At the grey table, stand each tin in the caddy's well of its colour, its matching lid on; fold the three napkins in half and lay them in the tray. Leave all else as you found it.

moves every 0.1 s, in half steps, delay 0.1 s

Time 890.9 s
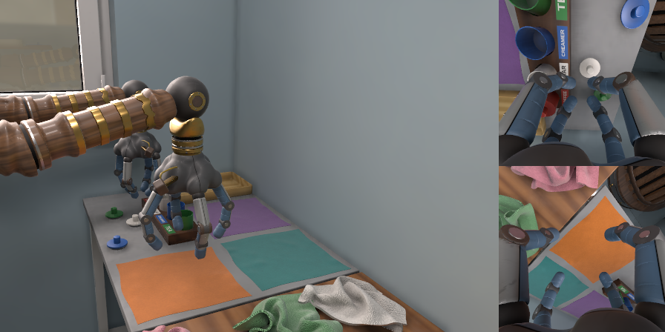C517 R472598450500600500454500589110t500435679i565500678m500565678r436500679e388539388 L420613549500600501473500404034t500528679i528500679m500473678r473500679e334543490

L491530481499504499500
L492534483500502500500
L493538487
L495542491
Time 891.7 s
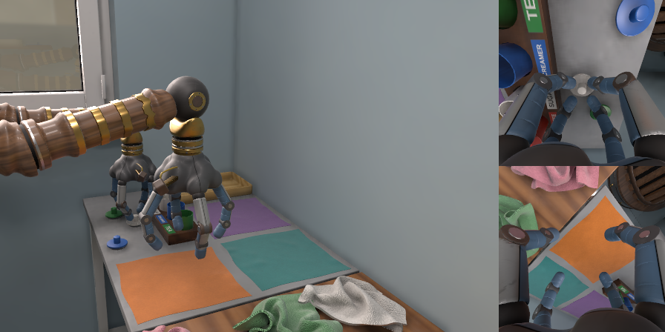C517 R472598450500600500454500589110t500435679i565500678m500565678r436500679e388539388 L419629545500600500470500405034t500528679i527500679m500473678r473500679e332543489

L499504499
L499500499
hold
hold
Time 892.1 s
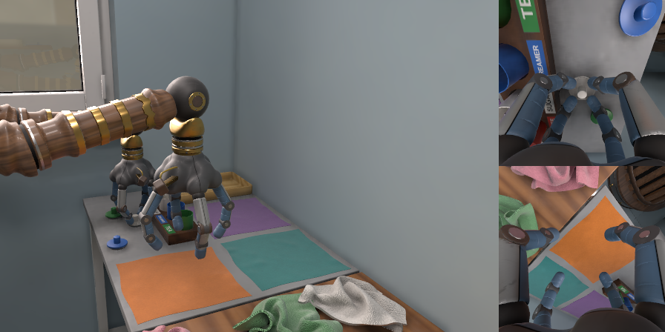C517 R472598450500600500454500589110t500435679i565500678m500565678r436500679e388539388 L419631545500600500470500405030t500525678i525500678m500475677r475500678e332543489

Lt500498500i498500500m500501500r502500500
Lt500497498i496500498m500504498r504500498
Lt500498500i499500500m500501500r501500500
Lt500497499i495500498m500504499r505500498
Lt500493497i489500495m500510495r511500495
Lt500501501i501500501m500499501r499500501
Lt500499500i500500501m501500500r500499500
Lt500496498i496500498m500504498r504500498
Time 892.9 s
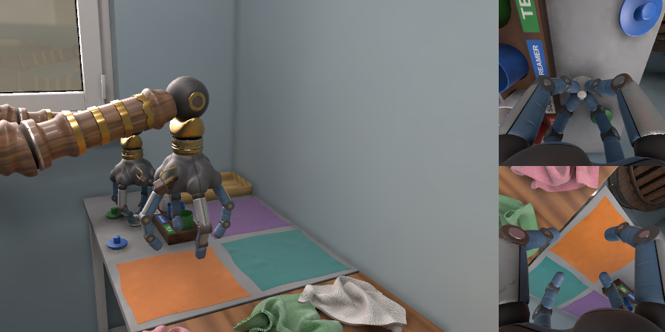C517 R472598450500600500454500589110t500435679i565500678m500565678r436500679e388539388 L419631545500600500470500405024t500523677i520500676m500479676r480500676e332543489

Lt500489494i486500492m500514492r515500492
Lt500502502i503500502m500497503r497500503
Lt500504503i503500502m500495503r496500502
Lt500499500i495500498m500503499r504499498
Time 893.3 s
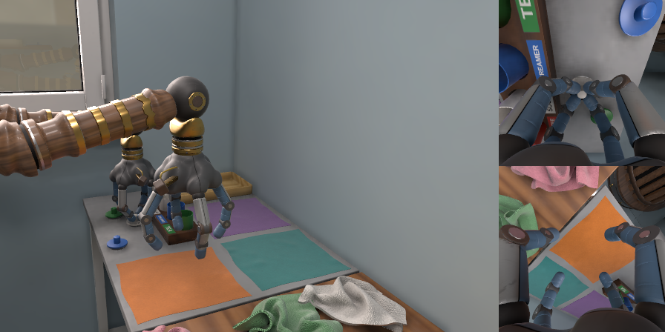C517 R472598450500600500454500589110t500435679i565500678m500565678r436500679e388539388 L419631545500600500470500405018t500519677i518500676m500481676r482500676e332543489

Lt500489494i484500491m500515491r516500491
Lt500489494i484500492m500516492
Li487500493m500511494
hold
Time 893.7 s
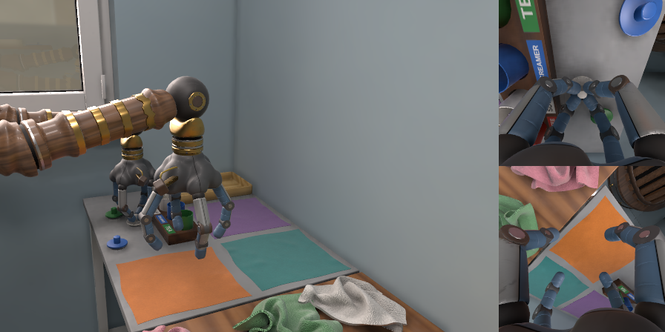C517 R472598450500600500454500589110t500435679i565500678m500565678r436500679e388539388 L419631545500600500470500405012t500517675i515500675m500485674r484501675e332543489

Lr513499493
hold
hold
L499490499
L499480499
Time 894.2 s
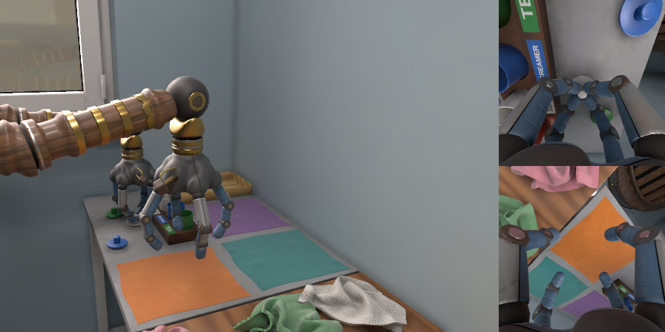C517 R472598450500600500454500589110t500435679i565500678m500565678r436500679e388539388 L419630545500600500470500405012t500517675i515500675m500485674r484500675e332543489

L497470497
L499464499
L503458500
L504456502
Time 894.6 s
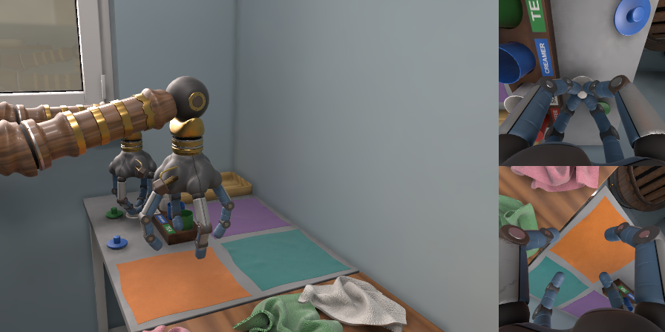C517 R472598450500600500454500589110t500435679i565500678m500565678r436500679e388539388 L419624545500600500470500405012t500517675i515500675m500485674r484500675e331543488

L510456507t500493496
L515458513
L521464516
L524472516
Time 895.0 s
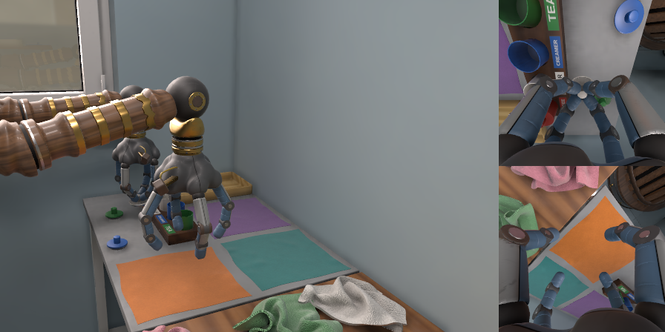C517 R472598450500600500454500589110t500435679i565500678m500565678r436500679e388539388 L422614548500600500470500405012t500517675i515500675m500485674r484500675e335543490

L526478519
L529482522
L532486522
L536488524
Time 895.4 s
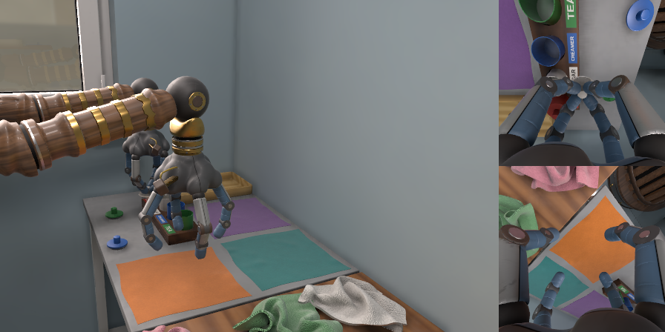C517 R472598450500600500454500589110t500435679i565500678m500565678r436500679e388539388 L429610553500600500470500405012t500517675i515500675m500485674r484500675e343541494

L536492524m501510494
L535496522
L529502519i487500492
L524508516
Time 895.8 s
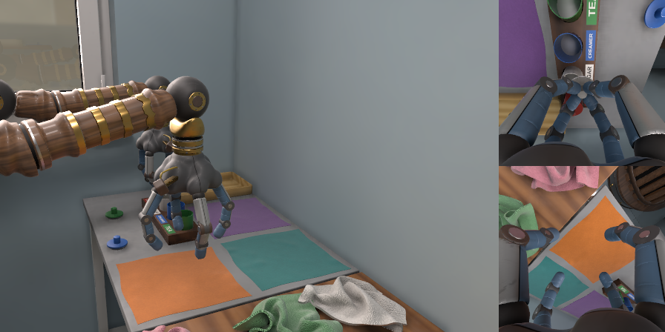C517 R472598450500600500454500589110t500435679i565500678m500565678r436500679e388539388 L437610558500600500470500405012t500517675i515500675m500485674r484500675e351539498

L517510512r513498492
L510508507
L503504503
hold
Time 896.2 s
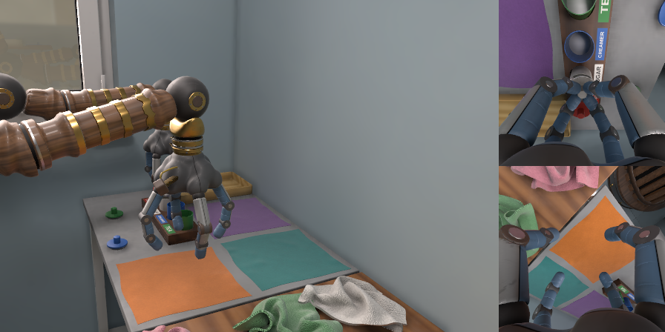C517 R472598450500600500454500589110t500435679i565500678m500565678r436500679e388539388 L440612561500600500470500405012t500517675i515500675m500485674r484500675e354538500

hold
L500500497
hold
L500502500t500494497
Lm500510494
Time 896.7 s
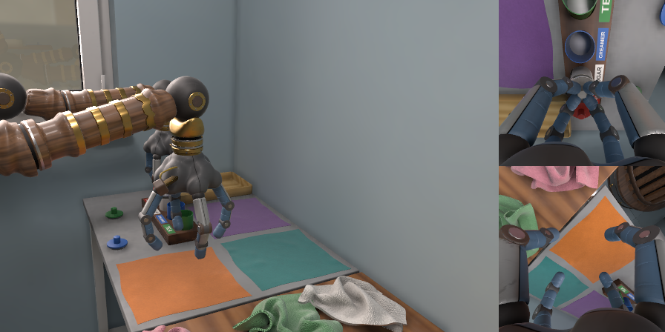C517 R472598450500600500454500589110t500435679i565500678m500565678r436500679e388539388 L440612561500600500470500405012t500517675i515500675m500485674r484500675e355538500

L499500499
L497500497
L497502497
L500502497
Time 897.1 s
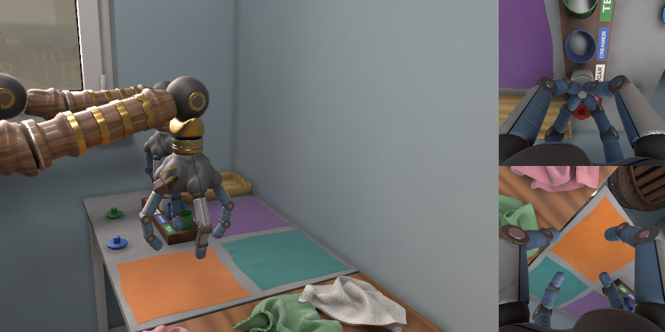C517 R472598450500600500454500589110t500435679i565500678m500565678r436500679e388539388 L440613561500600500470500405012t500517676i515500675m500485674r484500675e354538500

L500502497
L499504499
L497506497
L497506497
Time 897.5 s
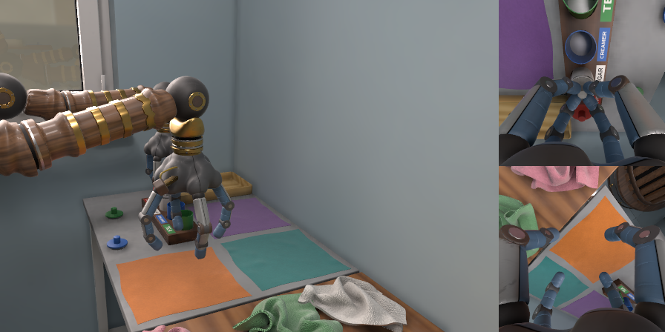C517 R472598450500600500454500589110t500435679i565500678m500565678r436500679e388539388 L440614561500600500470500405012t500517676i515500675m500485674r484500675e355538500

L499508499
L499510499
L497510497r513499493
L497510497
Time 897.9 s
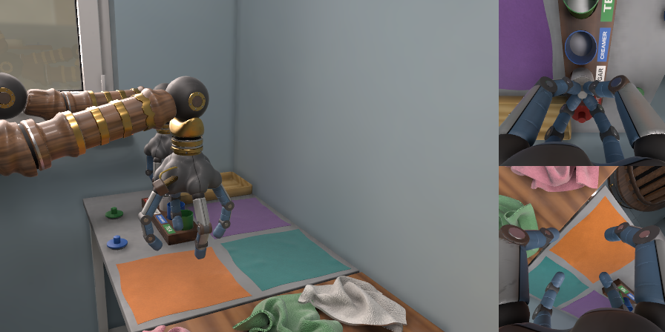C517 R472598450500600500454500589110t500435679i565500678m500565678r436500679e388539388 L440615561500600500470500405012t500517676i515500675m500485674r484500675e355538500

L497512500
L497512500
L497512497
hold
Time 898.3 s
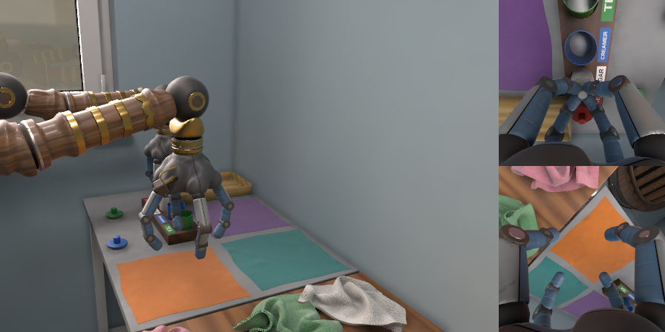C517 R472598450500600500454500589110t500435679i565500678m500565678r436500679e388539388 L440616561500600500470500405012t500517676i515500674m500485674r484500675e355537501

L496512498
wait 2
L496506498m501509495r514499492
L496500498
L497494497
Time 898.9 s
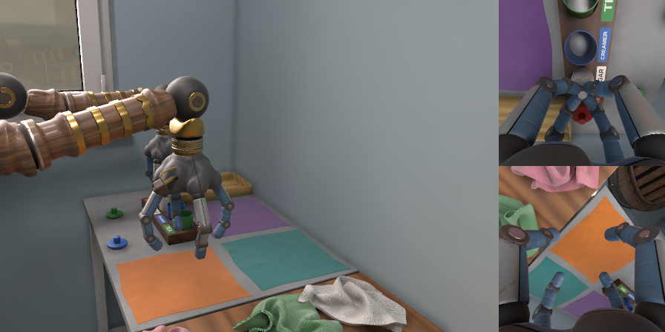C517 R472599450500600500454500589110t500435679i565500678m500565678r436500679e388539388 L440616561500600500470500405012t500517676i515500674m500485674r484500675e355538500

L497490497
L497486497t500493496i487500493m501509495
L497486497
L499490499
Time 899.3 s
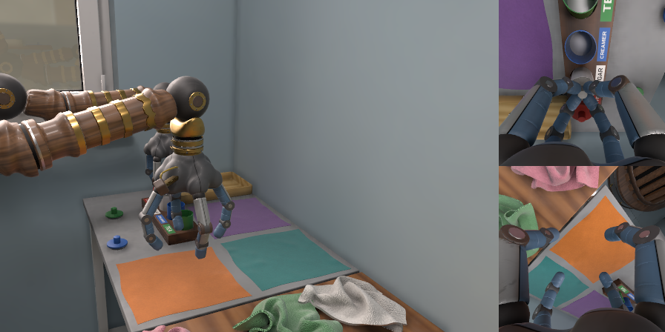C517 R472598450500600500454500589110t500435679i565500678m500565678r436500679e388539388 L440614561500600500470500405012t500517676i515500675m500485674r484500675e354538500

L499492499
Lm500509496
hold
hold
L499502499
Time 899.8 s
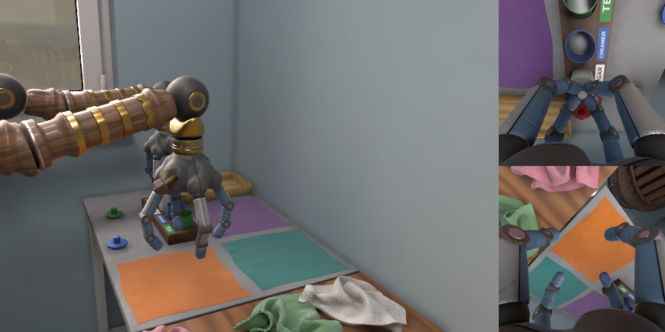C517 R472598450500600500454500589110t500435679i565500678m500565678r436500679e388539388 L440613561500600500470500405012t500517676i515500675m500485675r484500675e354538500

L497506497
L497508497m501509495
L497508497
L499504499
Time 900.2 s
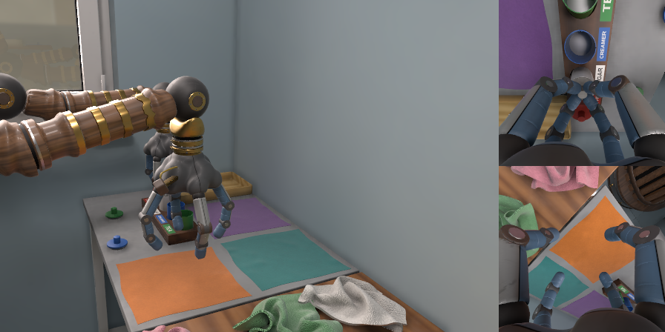C517 R472598450500600500454500589110t500435679i565500678m500565678r436500679e388539388 L440615561500600500470500405012t500517676i515500675m500485675r484500675e354538500

L499502499
hold
L497500497
hold
Lr514500492
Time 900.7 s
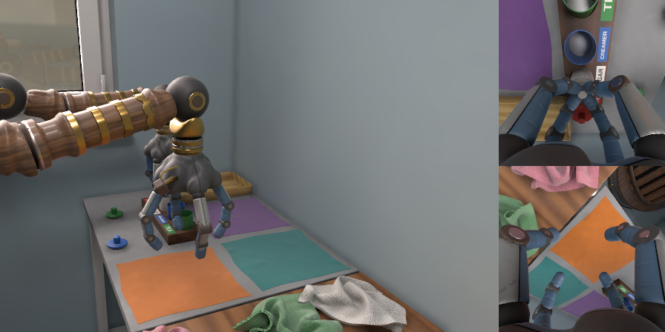C517 R472598450500600500454500589110t500435679i565500678m500565678r436500679e388539388 L440615561500600500470500405012t500517676i515500675m500485675r484500675e355538500

Li488499493m500508495r513500492
Lt500494497i489499494m500507496r512500493
Lt500496498i492500496m500505498r509500495
L499498499t500499499i497500498m500502499r503500498
L499496499t500501500i500501500m501500500r499500500
L497494497t500501500i501500500m500499500r499500500
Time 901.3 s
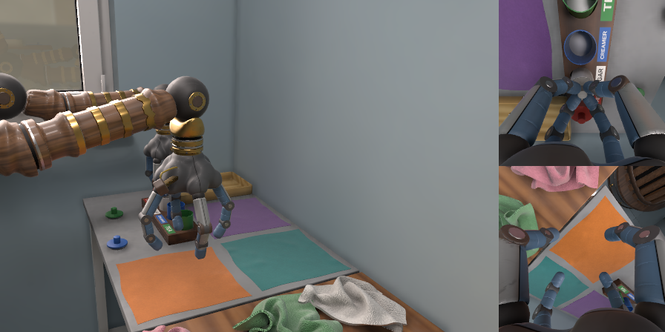C517 R472598450500600500454500589110t500435679i565500678m500565678r436500679e388539388 L440615561500600500470500405014t500518676i516500675m500484675r483500675e355538500

L499490496m500500499r501500500
L500490497m500500499r500500499
L499490499t500503500i503500500m500497500r497500500
Lt500504499m500496500r496500499
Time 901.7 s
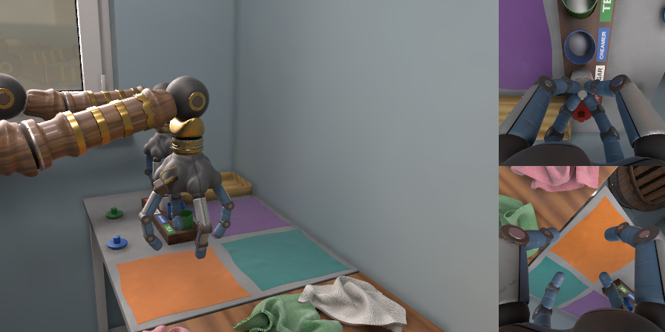C517 R472598450500600500454500589110t500435679i565500678m500565678r436500679e388539388 L440614561500600500470500405016t500519676i517500675m500483675r482500675e354538500

Lt500503500i503500500r497500500
Lt500503501i504500501m500496502r497500501
Lt500504502i505500502m500495503r496500503
L500496497t500504502i506500503m500495503r495500503
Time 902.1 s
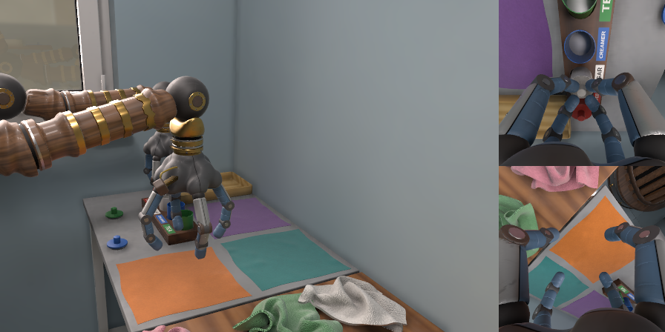C517 R472598450500600500454500589110t500435679i565500678m500565678r436500679e388539388 L440614561500600500470500405025t500523677i521500676m500478676r478500676e354538500

L500486497m500495502r496500502
L499476499t500502501r497500501
L494474497i502500501m500498501
L486476497m500499501
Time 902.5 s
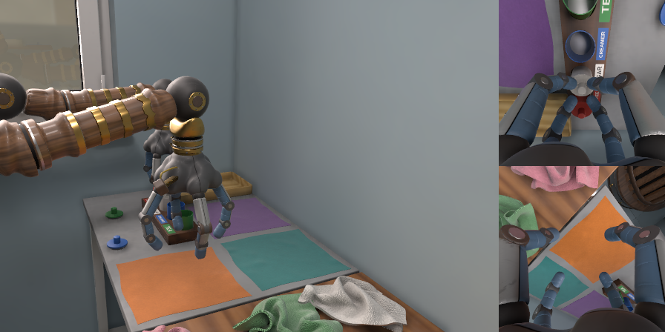C517 R472598450500600500454500589110t500435679i565500678m500565678r436500679e388539388 L440610561500600500470500405034t500527678i526500678m500473678r473500678e354538500

L468482495
L449488493
L442496491
L446500493
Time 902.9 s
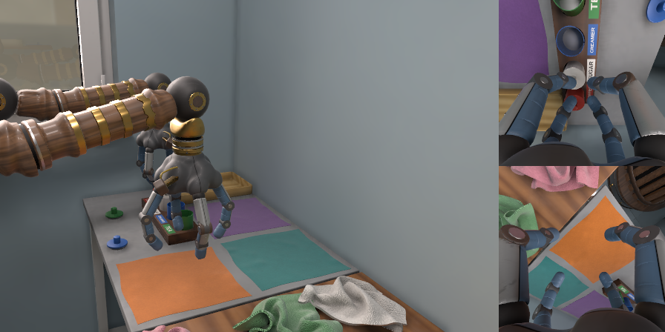C517 R472599450500600500454500589110t500435679i565500678m500565678r436500679e388539388 L433607560500600500470500405035t500527678i527500679m500472679r473500678e349540498

L446506493
L446508493
L446512493
L448512494
